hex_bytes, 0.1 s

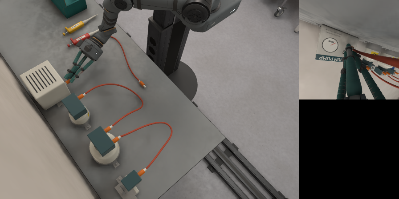R -319 1004 567, -58 32 -75, 54 84 -6, 18. Base. Camera 1064, 5 91 42, 100 -6 0

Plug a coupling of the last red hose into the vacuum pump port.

7FD7F28328228267F7FFA800800800
